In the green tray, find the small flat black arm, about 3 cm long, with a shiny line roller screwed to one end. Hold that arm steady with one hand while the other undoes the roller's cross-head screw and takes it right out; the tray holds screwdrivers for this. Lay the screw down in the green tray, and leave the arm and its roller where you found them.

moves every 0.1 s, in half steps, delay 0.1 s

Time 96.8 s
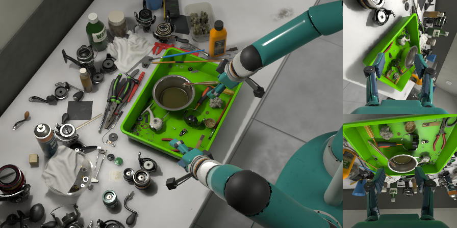C560 R520865483463591520452500412060e601771475 L491877433454562563466422552060e528778361

hold
hold
hold
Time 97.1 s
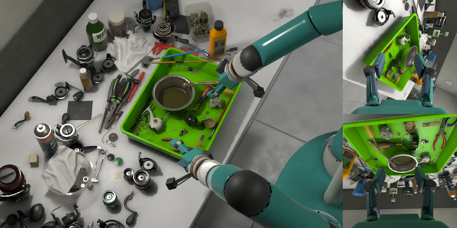C560 R520865483463591520452500412060e601771475 L491877433454562563466422552060e528778361

done
